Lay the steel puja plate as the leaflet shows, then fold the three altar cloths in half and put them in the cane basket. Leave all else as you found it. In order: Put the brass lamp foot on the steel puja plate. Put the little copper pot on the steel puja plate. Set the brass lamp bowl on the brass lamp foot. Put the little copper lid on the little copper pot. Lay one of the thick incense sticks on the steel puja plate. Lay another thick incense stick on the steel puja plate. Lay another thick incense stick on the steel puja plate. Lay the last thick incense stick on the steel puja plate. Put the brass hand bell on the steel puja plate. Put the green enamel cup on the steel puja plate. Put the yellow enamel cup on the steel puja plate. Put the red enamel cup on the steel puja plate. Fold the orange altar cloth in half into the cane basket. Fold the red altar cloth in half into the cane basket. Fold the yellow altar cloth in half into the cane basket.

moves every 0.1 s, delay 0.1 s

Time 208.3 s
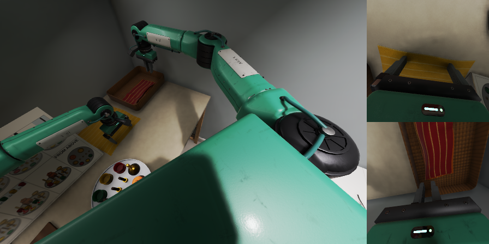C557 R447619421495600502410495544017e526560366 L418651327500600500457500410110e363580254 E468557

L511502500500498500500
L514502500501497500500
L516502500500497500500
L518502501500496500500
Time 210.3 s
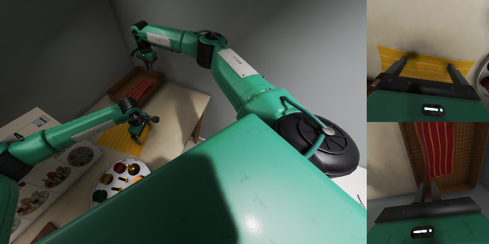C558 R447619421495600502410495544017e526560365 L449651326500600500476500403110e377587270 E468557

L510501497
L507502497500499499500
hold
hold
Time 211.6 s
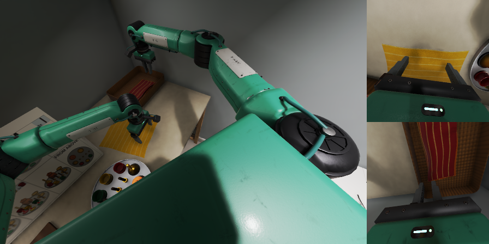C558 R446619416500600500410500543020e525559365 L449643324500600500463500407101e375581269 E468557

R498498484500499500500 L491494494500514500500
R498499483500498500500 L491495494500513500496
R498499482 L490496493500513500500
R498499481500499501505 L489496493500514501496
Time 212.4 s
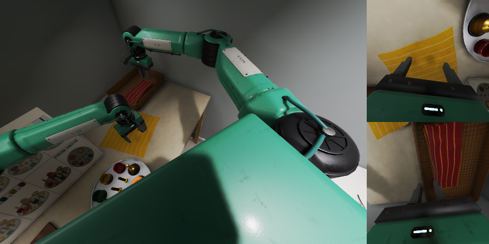C558 R444619401500600501408500539030e532559367 L440639319500600500427500432085e367576263 E468557

R497499480e500497500 L490498493500514500500
R497499480500499500500 L491498493500514500496
R497499480500498500500 L491499494500513500500
R498500480499498500504 L491500495500513500495
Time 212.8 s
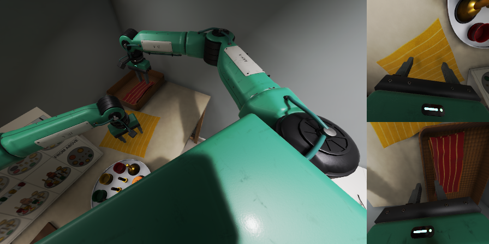C558 R442619392500600501407500537035e533557367 L436639317500600500414500448077e364574259 E468557

R497501479499498500500 L491500494500514500500
R497501478500498500500 L490500494500514500496
R497501477500498500500 L490500494500513500500
R497502476500498500504 L490501494500513500496
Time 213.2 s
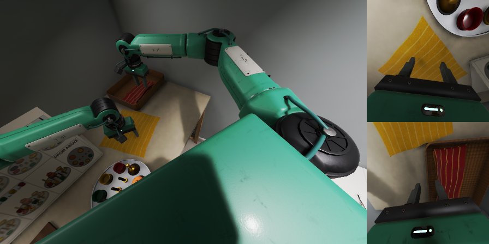C558 R441619384500600500406500534039e534558367 L432639315500600500406500465068e361573255 E468557

R496503476500498500500 L490501494500513501500
R496503476500497500500 L491501494500513501496
R496503476 L491502495500514500500
R496504477500498500504 L492502495500514500496
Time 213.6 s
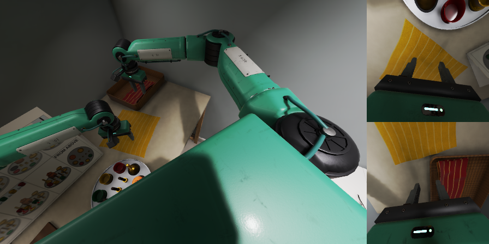C558 R439621374500600501405500531043e533559367 L428640313500600500401500484060e359572251 E468557

R495505478500497500500 L493502495500513500500
R495506479 L493502495500513500495
R496507481500498500500 L494503496500514500500
R496508483500497500503 L496503497500513500500
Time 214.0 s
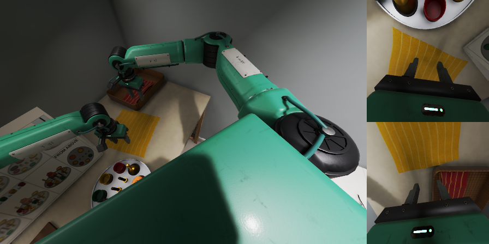C557 R437624364500600501404500528047e530560367 L424641311500600500400500508051e357571249 E468557

R496511484 L498503498500510500500
R497515486499498500500 L498504498500507500500
R497523487 L498506498500504500500
R497529489500498500500 L499506498500503500500
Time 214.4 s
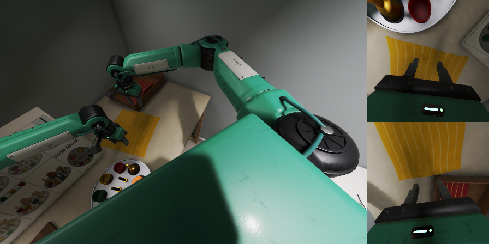C557 R435630359500600500403500525050e528564366 L423643310500600500402500519051e357572247 E468557

R497530491 L500506499
R498526493 L500505500500501500500
R499519495500499500500 L501504500500501501500
R500511497 L501502499
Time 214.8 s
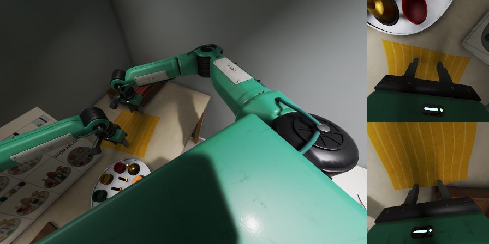C558 R434643355501600500403501523050e525570364 L423646310500600500402500522051e357573248 E468557

R500505498 L501500499500501500500
hold
hold
hold
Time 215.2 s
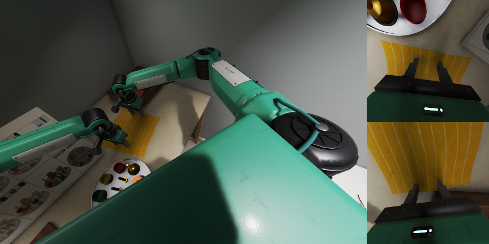C558 R434645355501600500403501522050e525571364 L423647310500600500403500523051e357573248 E468557

hold
hold
R502499500
R502499501
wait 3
R501502500 L500502499
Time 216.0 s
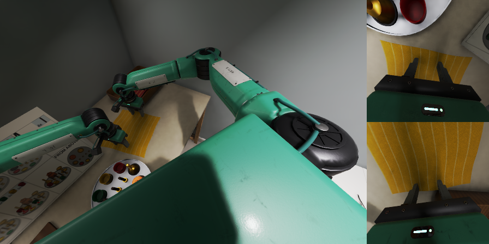C557 R434645355500600500403500523050e525571364 L423647310500600500403500523051e357573248 E468557

R502506500 L500505499
R502508500 L500506499
R502508501 L500506500
R502508500 L500506500
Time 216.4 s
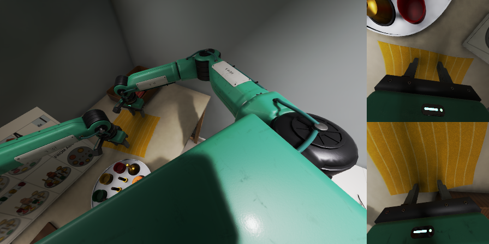C558 R434648356500600500403500522050e525573364 L422650310500600499403500523051e357574247 E468557

R502507500 L500505499
R501504500 L500503499
L500501500501500500497
hold
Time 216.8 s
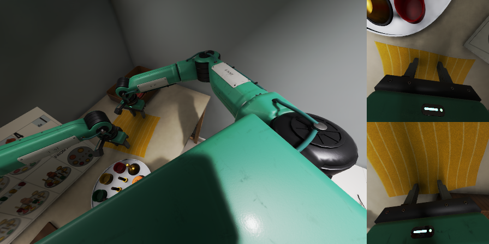C557 R434650356500600500403500522050e525574364 L422651310500600500403500523048e357575248 E468557

hold
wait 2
R501501500500500500495 L500501499500500500497
hold
hold
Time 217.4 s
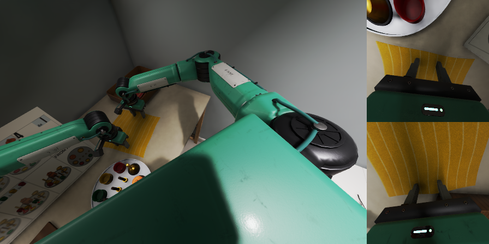C557 R434649356500600500403500522045e526574364 L422650310500600500403500523045e357575247 E468557

hold
R501501500500500500495 L501501499500500500494
hold
hold
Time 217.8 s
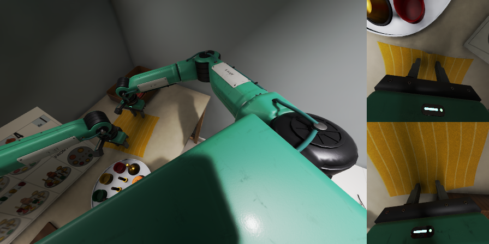C557 R434649356500600500402500522040e526574364 L422650310500600500403500523039e357575247 E468557

hold
R501501500500500500494 L501501500500499500495
hold
hold
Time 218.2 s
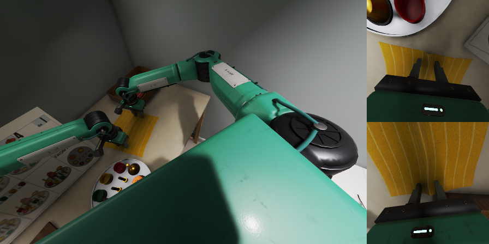C557 R434649356500600500402500522035e526574364 L422650310500600500402500522035e357575248 E468557

hold
R501501500500500500495 L500501499500500500495
hold
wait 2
R501501500500500500495 L501501500500500500495
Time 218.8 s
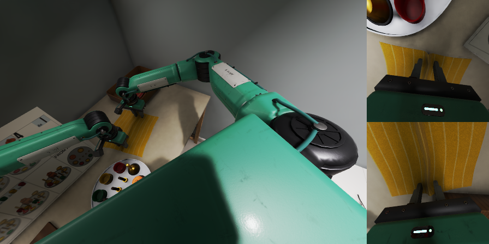C557 R434649356500600500402500522030e526574364 L422650310500600500403500522030e357575247 E468557

hold
hold
hold
R501501500500501500494 L501501499500500500494
hold
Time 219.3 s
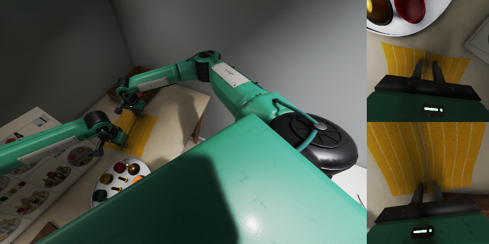C557 R434649356500600500403500522019e526574364 L422650310500600500403500522019e357575248 E468557

hold
hold
R501501499500500500495 L500501500500500500495
hold
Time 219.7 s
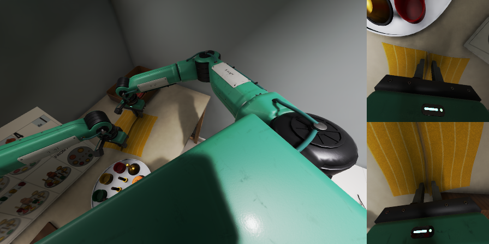C557 R434649356500600500403500523015e526574364 L422650310500600500403500522015e357575248 E468557

hold
hold
R501501499500500500495 L500501499500500500495
hold
hold
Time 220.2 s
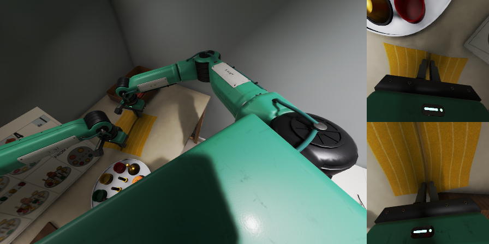C557 R434649356500600500403500523010e526574364 L422650310500600500403500522010e357575247 E468557

hold
R501501500500500500497 L501501499500500500497
hold
R501501500500500500504 L500501500500500500503
hold
R501501500500500500495 L501501499501500500495
hold
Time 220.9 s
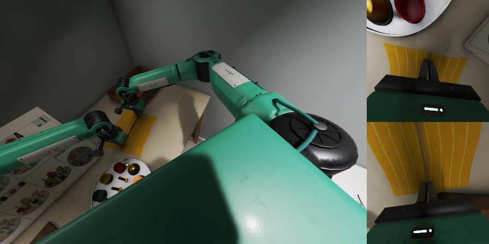C557 R434649356500600500403500523005e526574364 L422650310500600500403500522004e357575247 E468557

L500501500500500500500
hold
hold
hold
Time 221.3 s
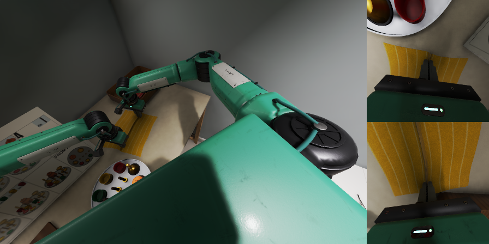C557 R434649356500600500403500523002e526574364 L422650310500600500403500522002e357575247 E468557

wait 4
R501499499 L500499500
R501496499 L500496500
R500490500 L500491499
R500485500 L501486499
R501483499 L501483499
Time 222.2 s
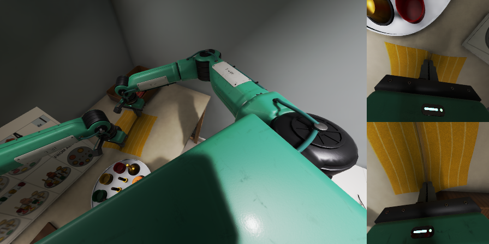C557 R434645356500600500403500523002e526572364 L422646310500600500403500522002e357573247 E468557

R501482499 L501482499
R500481499 L501482499
R500481499 L501481499e499487502
R501482499 L501482499e499487502
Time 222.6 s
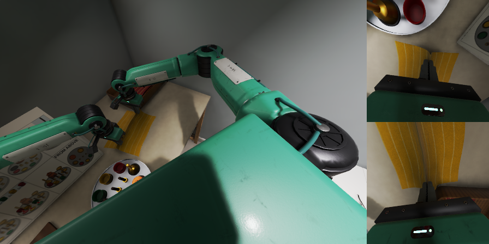C558 R434639356500600500403500523002e527568365 L422640310500600500403500522002e356569247 E468557

R502481500 L501481499e499492500
R501481499 L502482499e499493500
R501481499 L501482499
R501481499 L501481499
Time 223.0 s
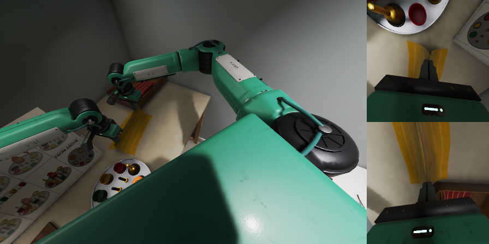C557 R435630356500600500403500523002e527564365 L422631310500600500403500522002e356565247 E468557

R502481500 L501481499
R502482499 L501482499
R502482499 L501482499
R501481500500501500500 L501482500
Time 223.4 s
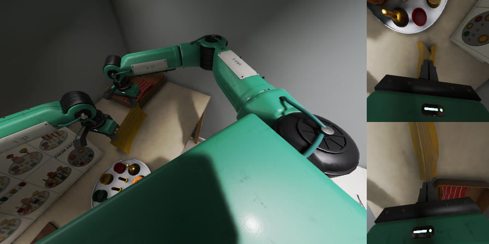C558 R435623356500600500403500523002e528561366 L422624310500600500403500522002e355561247 E468557

R501481500 L501481500
R502482500500501500500 L501482500
R502482501500501500500 L501482501
R502484501500501500500 L501484501
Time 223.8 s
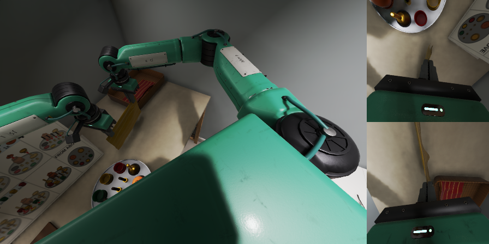C557 R435616356500600500403500524002e529557366 L423617310500600500403500522002e355557247 E468557

R502487501500501500500 L500487501
R501491500 L500491500
R501494500501501500500 L501494500
R501496500
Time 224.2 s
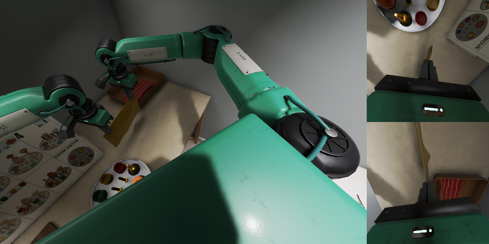C558 R436611357500600501403500526002e529555366 L423612311500600500403500522002e355555247 E468557

hold
hold
R501500499
hold
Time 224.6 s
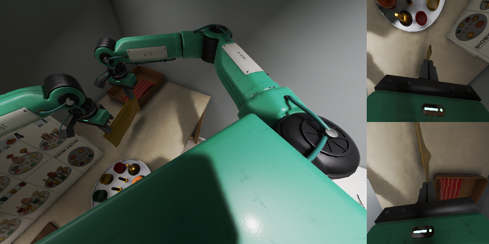C558 R436611357500600501403500526002e529555366 L423612311500600500403500522002e355555247 E468557

hold
hold
R500500499
hold
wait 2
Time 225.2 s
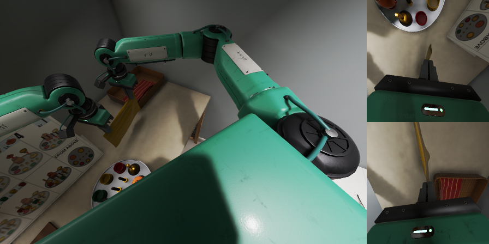C558 R436612357500600501403500526002e529555366 L423613311500600500403500522002e355555247 E468557

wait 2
R502495502 L501495502
R504491505500501501500 L502491505500500501500
R506486509 L504486509
R507483512500501501500 L505483512501500501500
R508481516501502501500 L506482516501500502500
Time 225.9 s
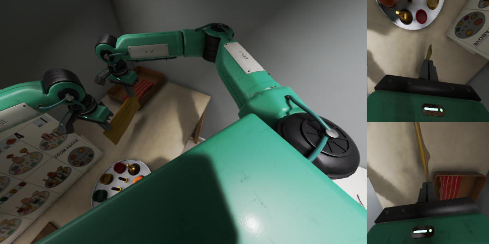C558 R437606360499600500404499527002e532552367 L424607315499600501403499522002e357552251 E468557

R508482518501502502500 L506483518501500502500
R509487520501502502500 L506487521501500502500
R510492521501502502500 L506491522501500502500
R509495523502502503500 L506494524501500503500
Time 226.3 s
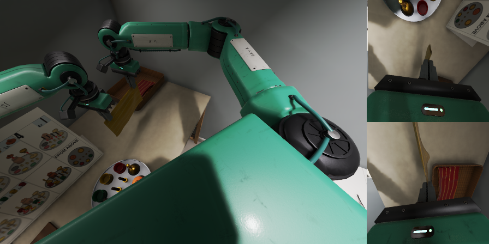C558 R441601369496600502405496530002e537550368 L426602324496600502403496522002e362549259 E468557

R508495525502502503500 L505495525502500503500
R508496526501502503500 L505496527502500503500
R508496526501502503500 L505497527502500503500
R507497527501502503500 L505497528
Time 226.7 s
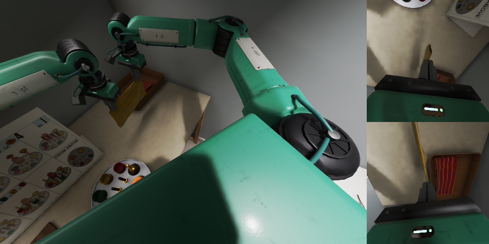C558 R444600381492600504406491533002e542550368 L428600336492600504403491522002e368547267 E468557

R506497527502502503500 L504497528502500503500e518493519
R506497528502502502500e504499500 L503497528502500503500e518493518
R506497527502502502500 L503497528502500503500e518498518
R504497526501502503500 L501498527502500503500
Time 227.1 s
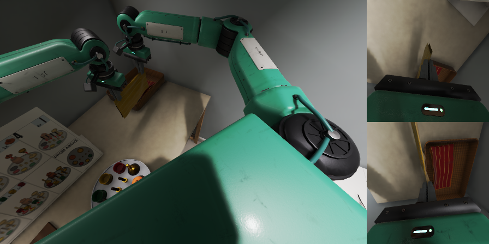C558 R447598393488599506407487535002e544550368 L429599348488599505403487522002e376545275 E468557

R502499525501502503500 L500499526502500503500
R501499526502502503500 L499499527502500503500
R499499527502502504500 L497499528502500503500
R497499527502502504500 L495499529502499504500
